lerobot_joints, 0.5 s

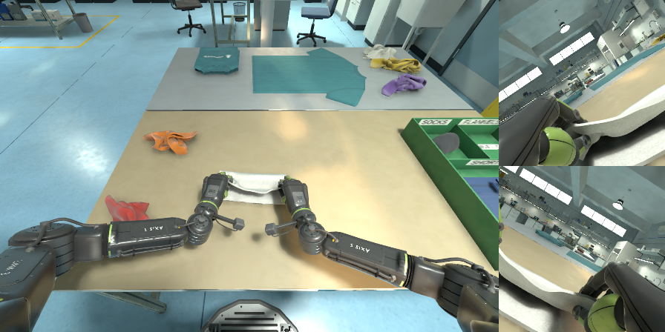R joints 26 38 -73 102 -47 -52 107, 503 -109 832, 62 18 -76, 78 0 63, 0, tips 16 44 122, 18 59 125, 4 57 124, -12 53 121, -28 55 109. L joints 44 35 -93 97 -41 -59 111, 522 77 834, 62 -17 -77, -77 9 -64, 0, tips 18 -50 121, 25 -59 127, 3 -53 125, -13 -50 122, -27 -52 109. Torso joints 476. Base. Head 0 50. Camera 100 0 1441, 64 0 -77, 0 -100 0
{"right_j1.pos": 26.3, "right_j2.pos": 38.3, "right_j3.pos": -72.9, "right_j4.pos": 101.5, "right_j5.pos": -47.2, "right_j6.pos": -52.4, "right_j7.pos": 106.9, "right_grip.pos": 0, "right_thumb_x.pos": 15.6, "right_thumb_y.pos": 43.6, "right_thumb_z.pos": 122.2, "right_index_x.pos": 18.2, "right_index_y.pos": 59.2, "right_index_z.pos": 125.3, "right_middle_x.pos": 4.1, "right_middle_y.pos": 57.5, "right_middle_z.pos": 124.4, "right_ring_x.pos": -12.2, "right_ring_y.pos": 52.9, "right_ring_z.pos": 121.5, "right_little_x.pos": -27.9, "right_little_y.pos": 54.7, "right_little_z.pos": 109.5, "left_j1.pos": 43.8, "left_j2.pos": 34.8, "left_j3.pos": -92.7, "left_j4.pos": 97.5, "left_j5.pos": -40.9, "left_j6.pos": -58.8, "left_j7.pos": 111.4, "left_grip.pos": 0, "left_thumb_x.pos": 17.7, "left_thumb_y.pos": -49.6, "left_thumb_z.pos": 121.0, "left_index_x.pos": 25.2, "left_index_y.pos": -58.8, "left_index_z.pos": 126.6, "left_middle_x.pos": 3.4, "left_middle_y.pos": -53.2, "left_middle_z.pos": 124.6, "left_ring_x.pos": -12.5, "left_ring_y.pos": -49.6, "left_ring_z.pos": 122.0, "left_little_x.pos": -27.2, "left_little_y.pos": -51.8, "left_little_z.pos": 109.1, "t1.pos": 476.4, "forward.pos": 0.0, "left.pos": 0.0, "turn_left.pos": 0.0, "pan.pos": 0.1, "tilt.pos": 50.0}

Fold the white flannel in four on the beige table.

{"right_j1.pos": 26.3, "right_j2.pos": 38.3, "right_j3.pos": -72.9, "right_j4.pos": 101.5, "right_j5.pos": -47.2, "right_j6.pos": -52.5, "right_j7.pos": 106.9, "right_grip.pos": 9, "right_thumb_x.pos": 14.5, "right_thumb_y.pos": 34.0, "right_thumb_z.pos": 125.1, "right_index_x.pos": 20.6, "right_index_y.pos": 57.9, "right_index_z.pos": 125.6, "right_middle_x.pos": 3.9, "right_middle_y.pos": 57.6, "right_middle_z.pos": 125.9, "right_ring_x.pos": -12.2, "right_ring_y.pos": 58.3, "right_ring_z.pos": 121.5, "right_little_x.pos": -27.9, "right_little_y.pos": 59.7, "right_little_z.pos": 109.5, "left_j1.pos": 43.7, "left_j2.pos": 34.8, "left_j3.pos": -92.7, "left_j4.pos": 97.5, "left_j5.pos": -40.9, "left_j6.pos": -58.8, "left_j7.pos": 111.4, "left_grip.pos": 11, "left_thumb_x.pos": 13.9, "left_thumb_y.pos": -31.1, "left_thumb_z.pos": 124.6, "left_index_x.pos": 20.9, "left_index_y.pos": -57.1, "left_index_z.pos": 125.2, "left_middle_x.pos": 3.8, "left_middle_y.pos": -58.4, "left_middle_z.pos": 125.3, "left_ring_x.pos": -12.5, "left_ring_y.pos": -57.8, "left_ring_z.pos": 121.9, "left_little_x.pos": -27.7, "left_little_y.pos": -59.6, "left_little_z.pos": 109.0, "t1.pos": 476.4, "forward.pos": 0.0, "left.pos": 0.0, "turn_left.pos": 0.0, "pan.pos": 0.0, "tilt.pos": 50.0}
